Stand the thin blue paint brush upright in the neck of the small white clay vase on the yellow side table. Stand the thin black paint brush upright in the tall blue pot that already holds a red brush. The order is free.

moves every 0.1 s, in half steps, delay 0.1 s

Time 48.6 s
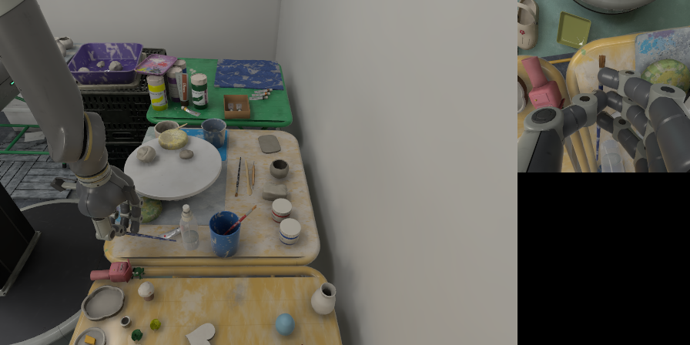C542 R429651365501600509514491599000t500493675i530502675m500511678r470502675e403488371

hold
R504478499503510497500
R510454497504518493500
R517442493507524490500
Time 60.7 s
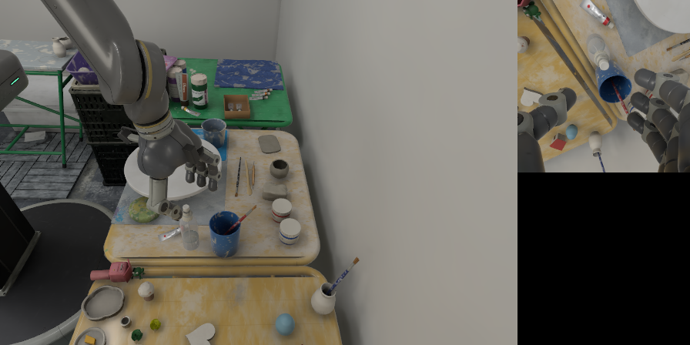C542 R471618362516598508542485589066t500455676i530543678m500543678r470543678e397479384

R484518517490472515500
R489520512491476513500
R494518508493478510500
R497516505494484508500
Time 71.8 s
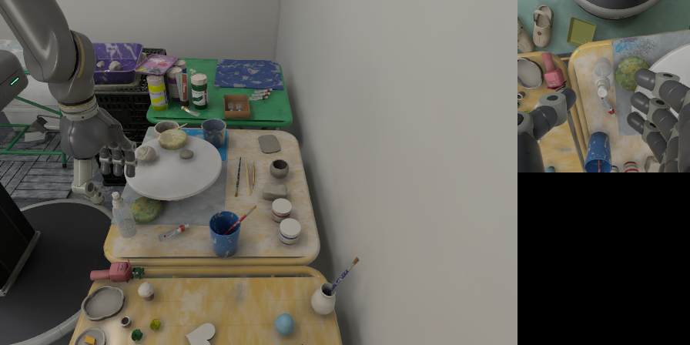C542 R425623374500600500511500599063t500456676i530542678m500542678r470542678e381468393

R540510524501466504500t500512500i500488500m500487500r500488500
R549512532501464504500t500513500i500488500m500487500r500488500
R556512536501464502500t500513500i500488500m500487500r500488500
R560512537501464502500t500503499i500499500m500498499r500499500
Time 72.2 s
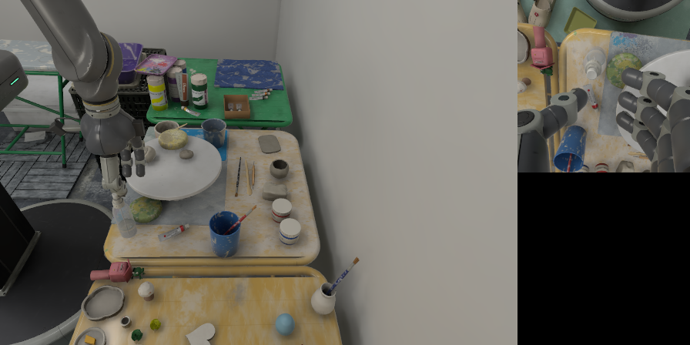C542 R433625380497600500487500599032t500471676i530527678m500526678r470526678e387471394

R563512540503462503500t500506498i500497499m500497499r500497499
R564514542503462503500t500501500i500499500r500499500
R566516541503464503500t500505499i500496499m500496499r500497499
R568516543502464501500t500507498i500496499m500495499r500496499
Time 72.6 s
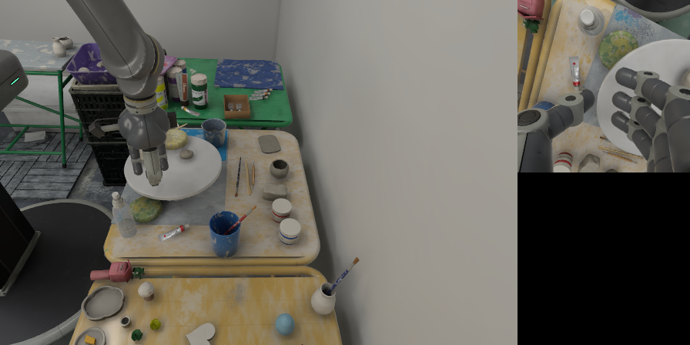C542 R447627388494600500459498591019t500478675i530521678m500520678r470521678e396477395

R568516543502462501500t500509497i500496499m500495499r500496499
R567516543503462503500t500498501i500501501m500502501r500502501
R568516543503464503500t500500501i500500501m500501501r500500501
R568518543504464501500t500496502m500502501e541542513
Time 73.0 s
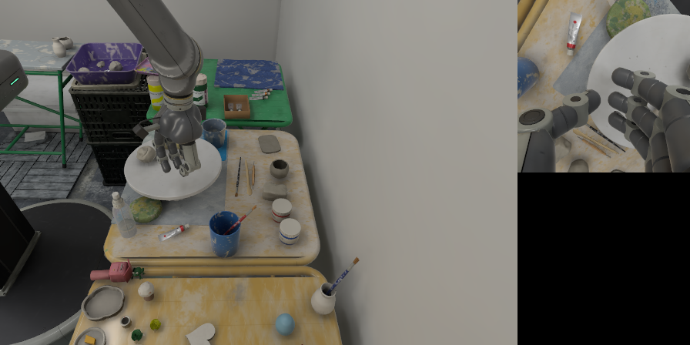C542 R462630398491600500435495576009t500484674i530518677m500516677r470518677e406485397

R567520543504464501500t500500501m500499500r500499500
R565520544505464503500t500498501i500499500m500500501r500499500
R565520540505464503500
R565522538504462501500
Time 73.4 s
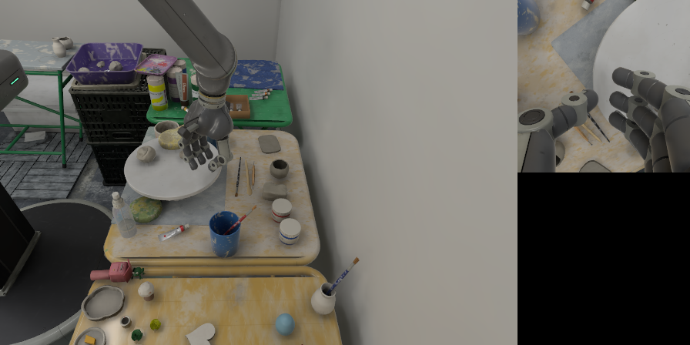C542 R477634408489599500417490554013t500481675i530518678m500517678r470518678e415496399

R561524539504462501500e540560501
R557524538505464503500m500500499e538564487
R553526533505466503500e537568475
R543526525504468501500e530564466
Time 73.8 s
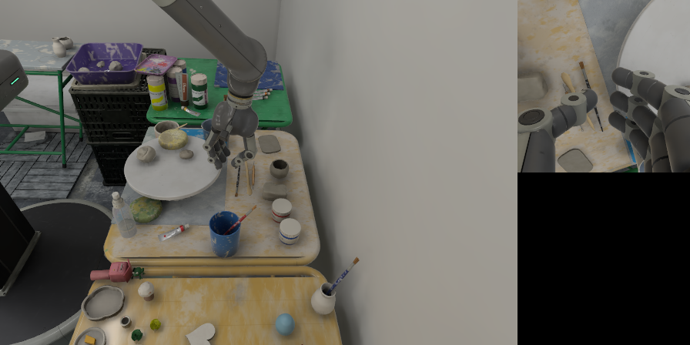C542 R490638416486599500405486528014t500480676i530518678m500517678r470518678e424510398

R528524519504474501500e524562447
R516522512504480501500e517558437
R512516505504486499500e513550442
R507510502502492499500e505530465
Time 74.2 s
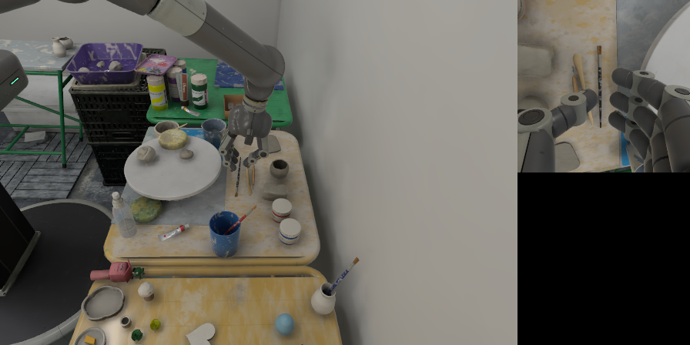C542 R497643420484599500402484507014t500480676i530518678m500517678r470518678e430524388

Re501508489
hold
hold
R499524496
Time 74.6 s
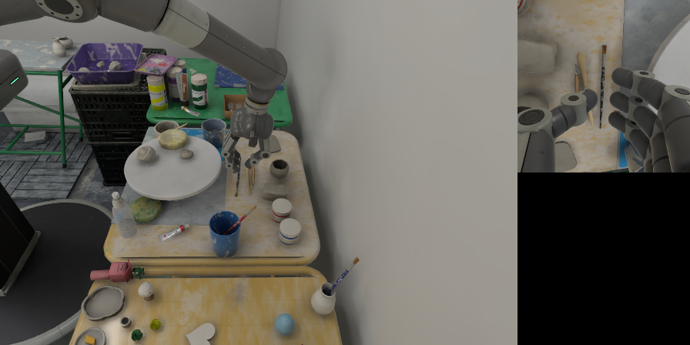C542 R498644421484599500401484504014t500480676i530518678m500518678r470518678e431528384

R498544494
R496552495
R499546496502502499500
R499540498
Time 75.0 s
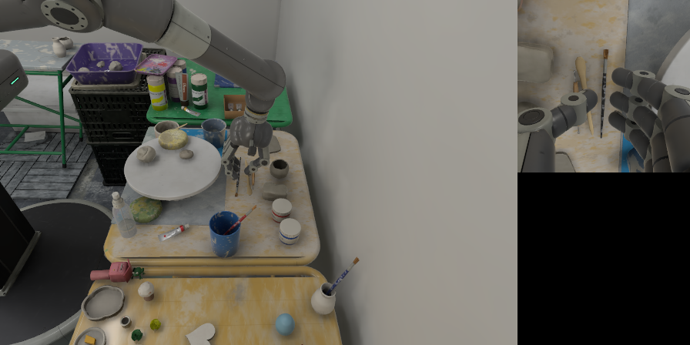C542 R498652420484599500401484504014t500480676i530518678m500518678r470518678e432533384

R498534499
R496528501
R498524499
R498520499
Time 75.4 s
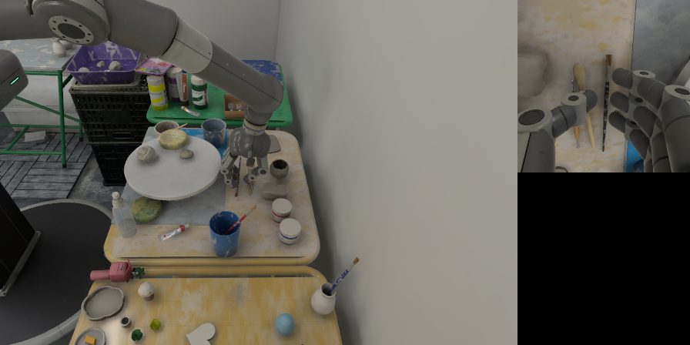C542 R497659420484599501401484504014t500480676i530518678m500518678r470518678e433537384

R498516501
R498510501
hold
R500502500
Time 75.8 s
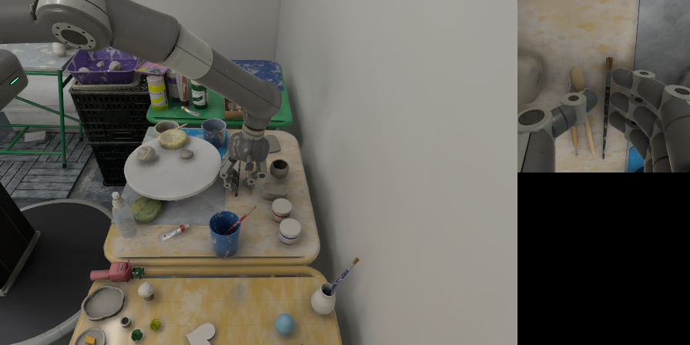C542 R497662420484599501401484504014t500480676i530518678m500518678r470518678e434539384

hold
hold
hold
hold
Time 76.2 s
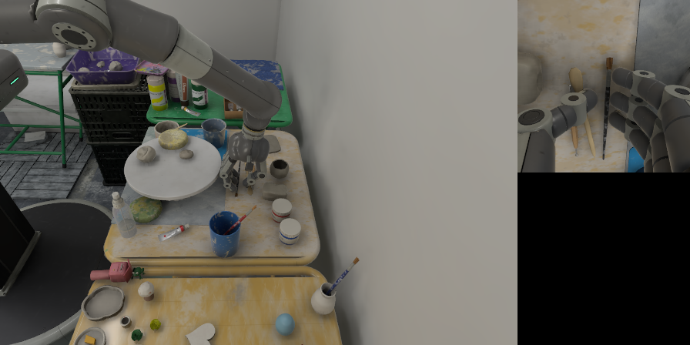C542 R497662420484599501401484504014t500480676i530518678m500518678r470518678e434539384

R500504500
R500506500
R500506500
R498506501
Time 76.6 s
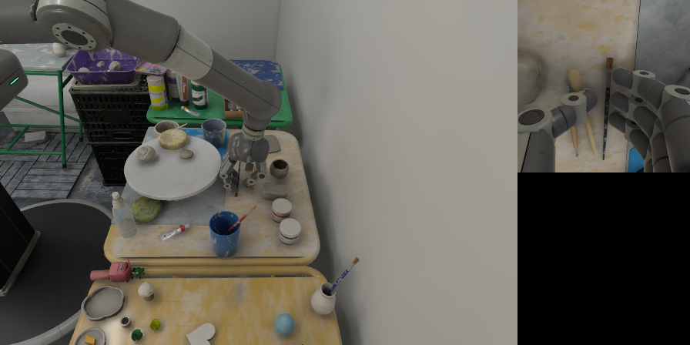C542 R497663420484599501401484504014t500480676i530518678m500518678r470518678e434540384

hold
hold
hold
R500502500
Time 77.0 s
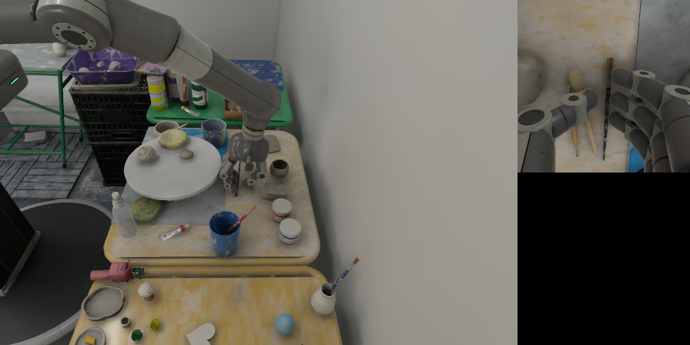C542 R497663420484599501401484504014t500481675i530518678m500518678r470518678e434539384

hold
R498502501
hold
hold
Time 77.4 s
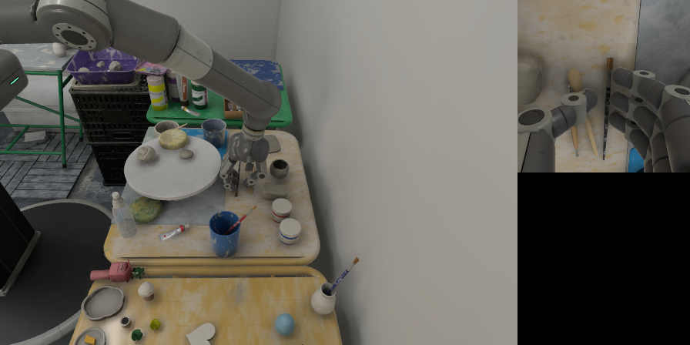C542 R497663420484599501401484504014t500480676i530518678m500518678r470518678e434539384

hold
Rt500504500i500495500m500496500r500496500
hold
Rt500505500i500495500m500496500r500496500
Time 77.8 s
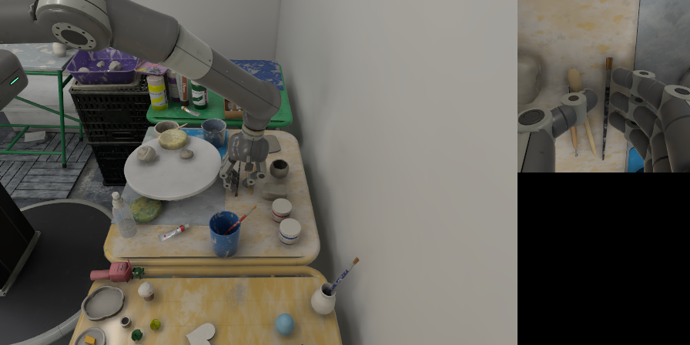C542 R497663420484599501401484504013t500481676i530517678m500517678r470517678e434539384

Rt500505500i500495500m500496500r500495500
Rt500504500i500495500m500496500
Rt500505500i500495500m500496500r500495500
Rt500505500m500496500r500495500
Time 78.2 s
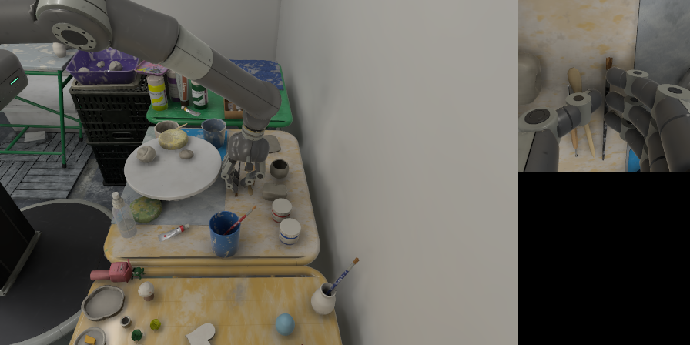C542 R497663420484599501401484504002t500486676i530510678m500512678r470512678e434539384

Rt500500499i500499500m500501500r500501500
Rt500506498i500496499m500496499r500497499
Rt500513494i500492497m500492497r500493497
Rt500521490i500488495m500488495r500489495
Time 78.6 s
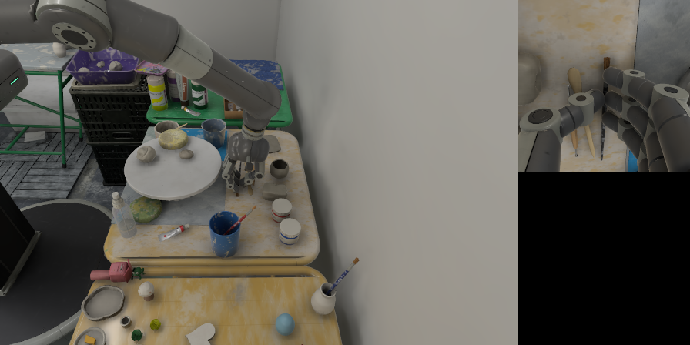C542 R497663420484599501401484504000t500489675i530507678m500510678r470509678e434539384

Rt500514493i500493497m500490496r500493497
Rt500518490i500493496m500486494r500493497
hold
Ri500493497r500495498
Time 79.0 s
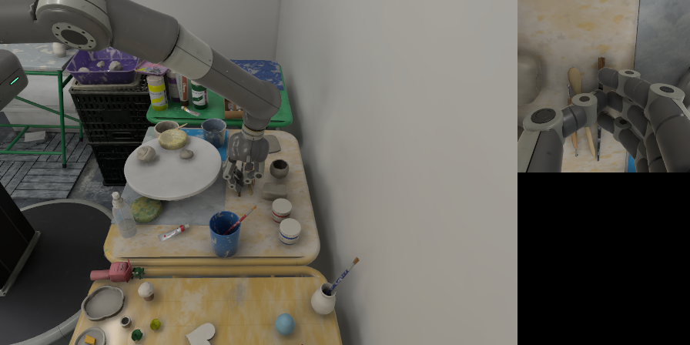C542 R497663420484599501401484504000t500493674i530502676m500511678r470502675e434539384

hold
hold
hold
R500502500
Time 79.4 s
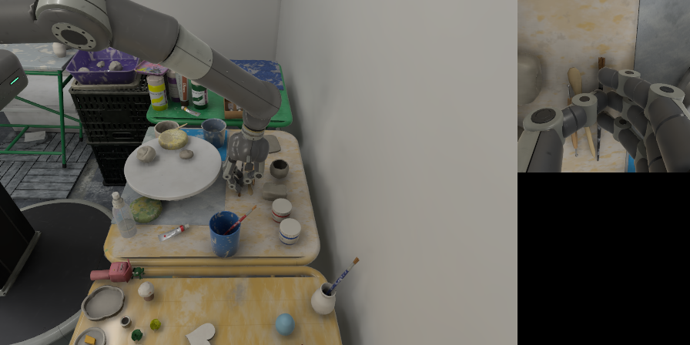C542 R497662420484599501401484504000t500493674i530502676m500511678r470502675e434539384

R502498499
R502494499
R502490499
R502486499
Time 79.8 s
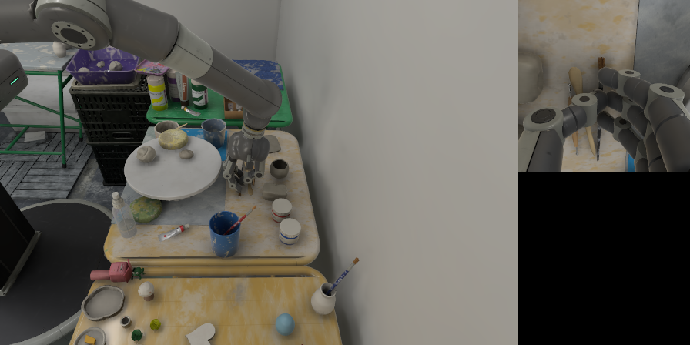C542 R497661420484599501401484504000t500493674i530502676m500511678r470502675e433539384

R504478499
R504472501
R504466501
R506464500498500501500
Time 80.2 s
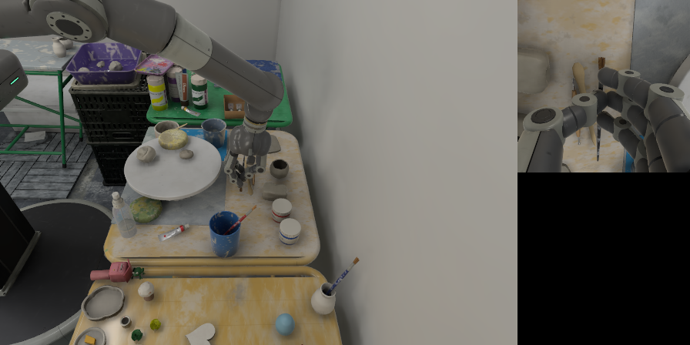C542 R498656420484599501401484504000t500493674i530502676m500511678r470502675e433536384

R504476499
hold
R500502500500500500500
hold
R500500500
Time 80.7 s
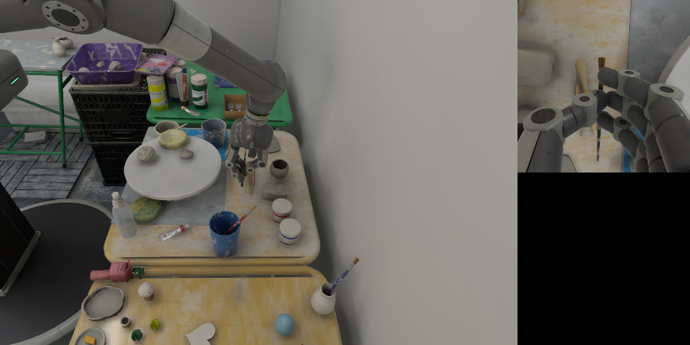C542 R499651419484599500401484504000t500493674i530502676m500511678r470502675e432533385

R500494500499508496500
R499486498496518495500
R499480496496526493500
R500478494495532491500
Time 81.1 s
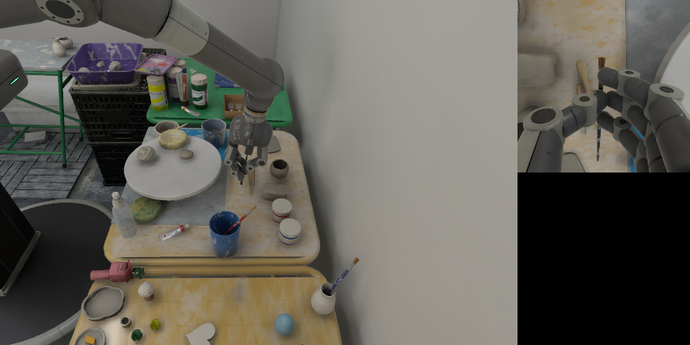C542 R499649419487599500402487514000t500493674i530502676m500511678r470502675e431530384

R499476490495534491500
R499476490495534491500
R501478489495536491500
R501480487495536491500
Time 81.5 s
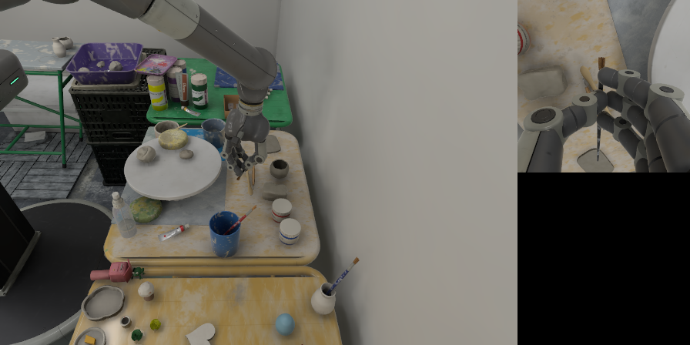C542 R499644417494600499408495539000t500493674i530502676m500511678r470502675e429521383

R501480487497534490500
R501480487499534490500
R500482485499534490500
R500484485499536490500
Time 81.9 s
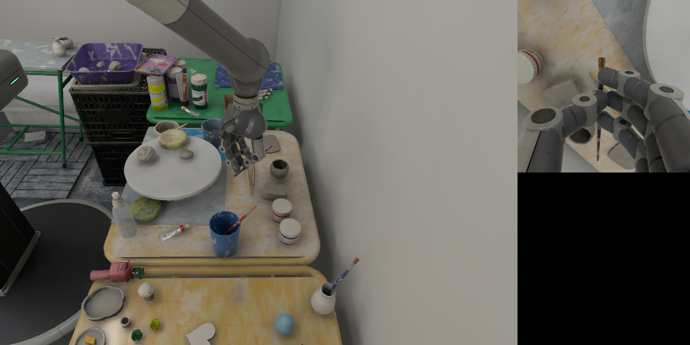C542 R499639414501600498422503563000t500493674i530502676m500511678r470502675e425514383

R500484485499536490500
R500482485499534490500
R499484484501534489500
R501484483501534489500e482472497
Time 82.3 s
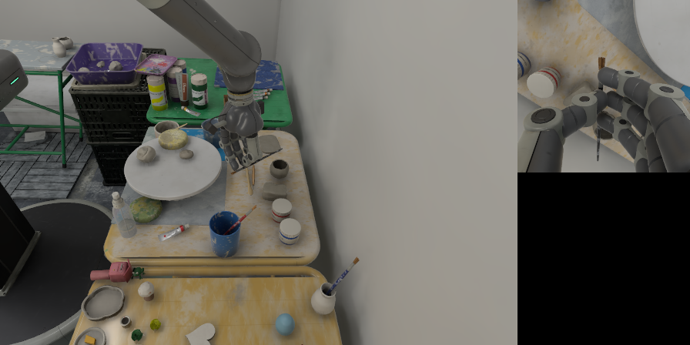C542 R499635411509600496442509581000t500493674i530502676m500511678r470502675e422507384

R501486483501534489500
R501486483503534489500
R499486484505534488500
R501486483505534488500
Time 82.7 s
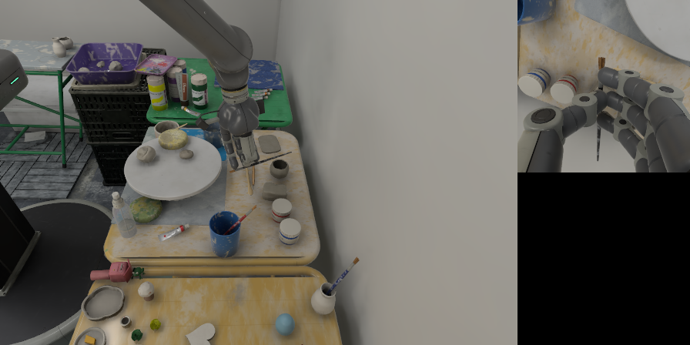C542 R500631407516599495467511594000t500493674i530502676m500511678r470502675e418501384

R501486483505534488500
R500488485505534488500
R501486481505534488500
R501488481507534488500
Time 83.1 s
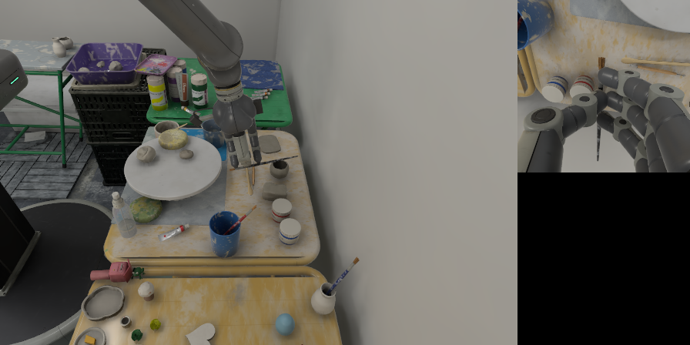C542 R500628404523597493493509599000t500493674i530502676m500511678r470502675e414495386

R501488483507534488500
R501488483507534488500
R501488483509534487500
R501488481509532487500
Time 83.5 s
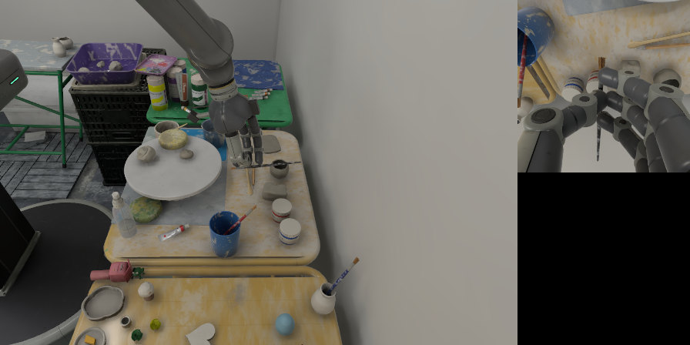C542 R501625400531595492520502598000t500493674i530502676m500511678r470502675e411491389

R499488482509532487500
R501488483511532487500
R501490483511532488500
R501490481511532488500
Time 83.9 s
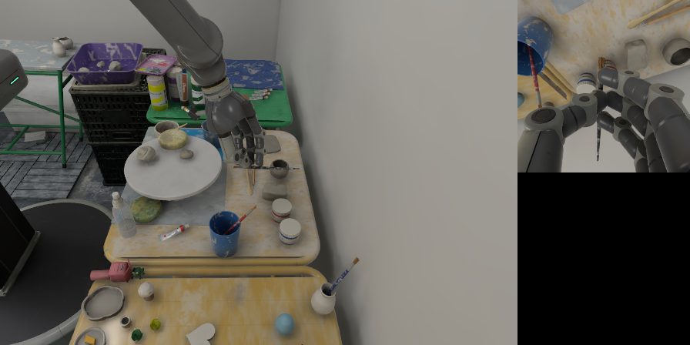C542 R501622395538592490544491589000t500493674i530502676m500511678r470502675e408487393

R501490481513532486500
R501490481513532486500
R499492482513532486500
R501490483515530485500
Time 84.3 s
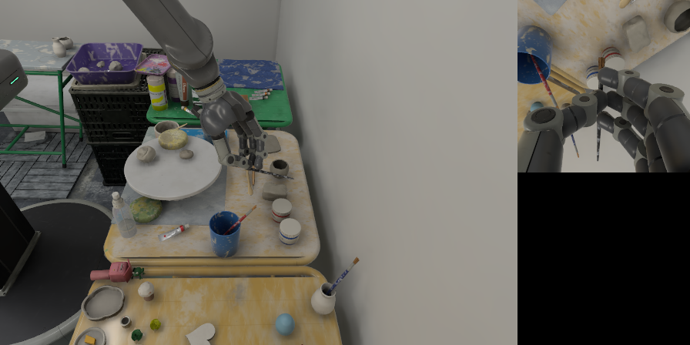C542 R502619391544589489563478575000t500493674i530502676m500511678r470502675e405484397

R501490483515530487500
R500492479515530487500
R499492482515530485500
R501490481515530485500
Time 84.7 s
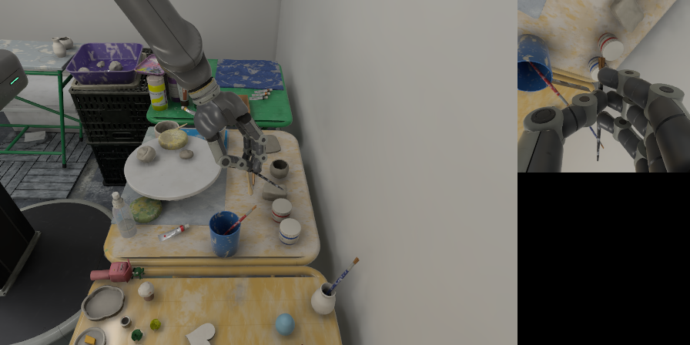C542 R502617387551585488575463555000t500493674i530502676m500511678r470502675e403483401

R501492483517530487500
R501494481517528487500
R501492481516528485500
R501492481518528484500
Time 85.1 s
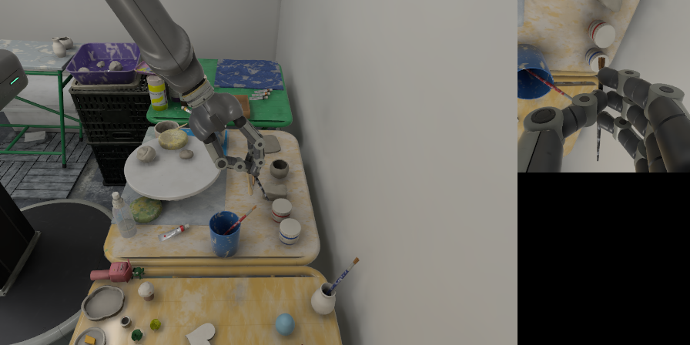C542 R502614383557581487580449531000t500493674i530502676m500511678r470502675e402482405

R501492481519528486500
R500494479519528486500
R502494485520526484500
R501494483520526484500
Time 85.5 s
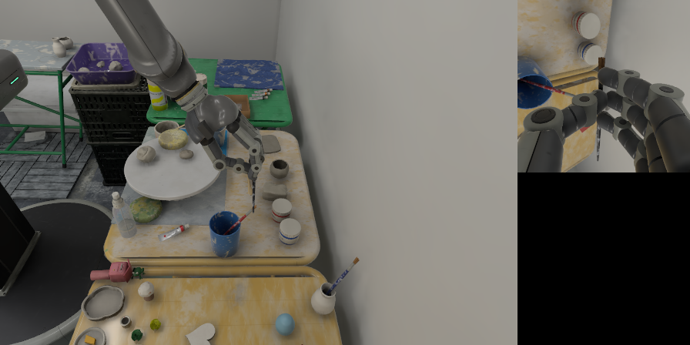C542 R503612379563577486578437505000t500493674i530502676m500511678r470502675e401481406

R499496482521526486500
R499494484521526486500
R501494483523524485500
R501496481523524485500
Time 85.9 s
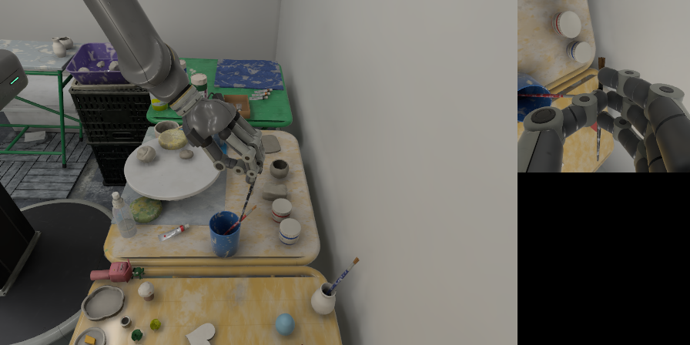C542 R503610375568572485569430480000t500493674i530502676m500511678r470502675e401481404

R500496479523524485500
R499494484523524485500
R500494485525522485500
R499496484524522483500
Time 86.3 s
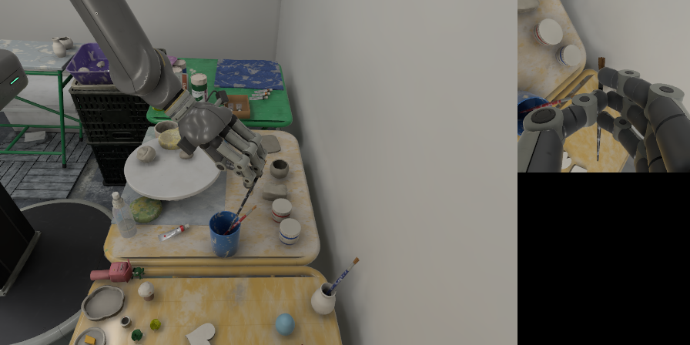C542 R503608371573566484554429455000t500493674i530502676m500511678r470502675e401480399

R501498481524522483500
R499498484525522485500
R499498484527520484500
R500498485527520484500
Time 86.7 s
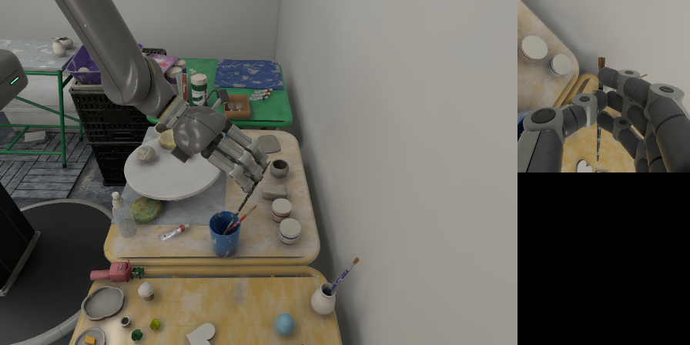C542 R503607367578560483536434434000t500493674i530502676m500511678r470502675e401481392

R500498485527520484500
R500498485527520484500
R499500484527518484500
R498502486527518484500
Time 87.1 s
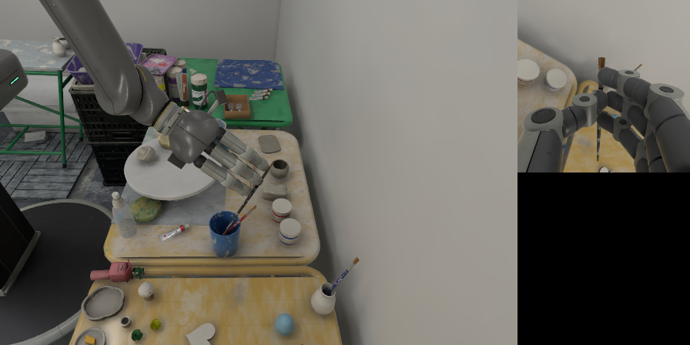C542 R503606364582554483517447417000t500493674i530502676m500511678r470502675e401481386

R499502488529518484500
R499502488529516484500
R498502486529516484500
R499504488529516484500
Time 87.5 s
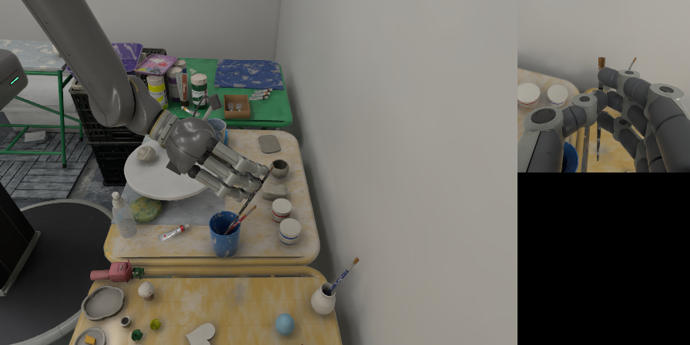C542 R503606361586547482500465406000t500493674i530502676m500511678r470502675e402484378

R498506492529514484500
R498508492529514485500
R496508493525512487500
R497508497521510488500e505514482
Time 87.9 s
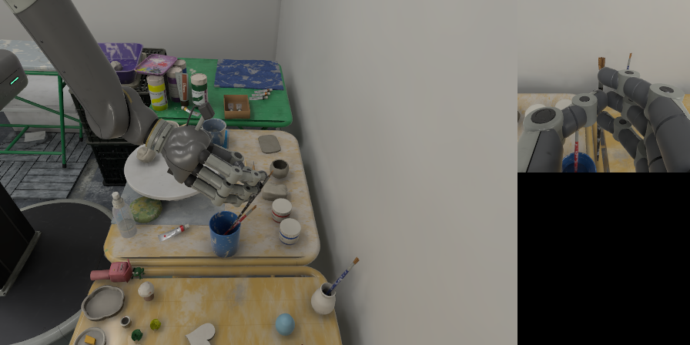C542 R503607359589541482486487402000t500493674i530502676m500511678r470502675e403487371

R498508499516506491500
R498508501512504492500
hold
R499502498501502498500
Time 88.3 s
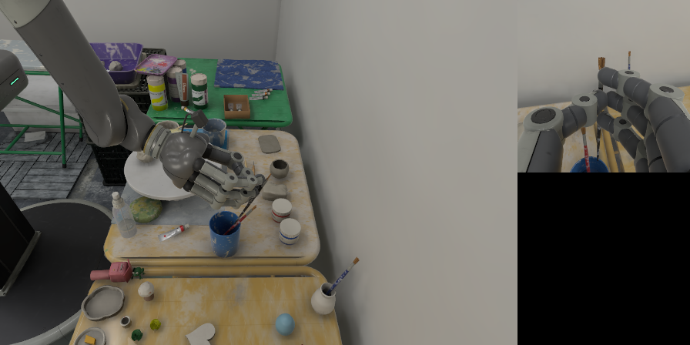C542 R502608359591538482481500402000t500493674i530502676m500511678r470502675e404490367

hold
hold
R500510500501500502500
R500518500
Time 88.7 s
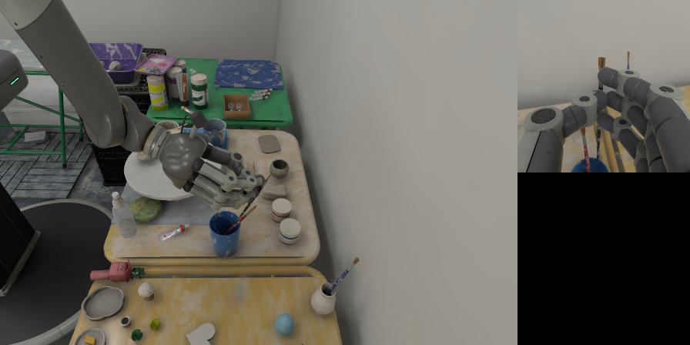C542 R502608359591537482480500402000t500493674i530502676m500511678r470502675e404490367

R498522501
R496524499502500499500
R492526500
R490528501
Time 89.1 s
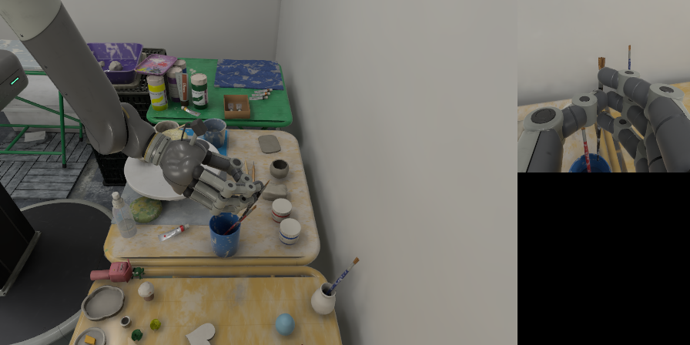C542 R502612359591538482480501402000t500493674i530502676m500511678r470502675e406493365

R488532503
R487536504
R485538504
R484540502
